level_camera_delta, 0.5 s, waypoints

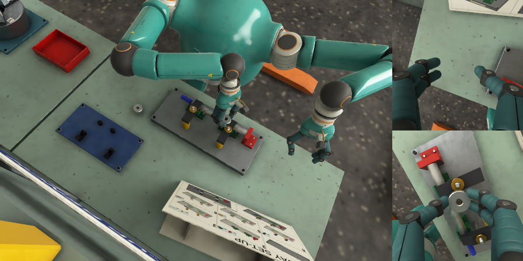R 179 767 412, 13 98 -17, -78 0 -62, 26, tips 0 -21 145, 12 22 146, -12 23 146. L 415 731 275, 3 93 -36, -95 14 26, 55, tips 0 37 146, 12 -36 147, -12 -35 146. Camera 1766, 8 90 42, 100 -9 0

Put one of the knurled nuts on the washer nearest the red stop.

R505501495500500500485t500532484i500474489m500472488 L500500500500500500501t500500500i500500500m500500500
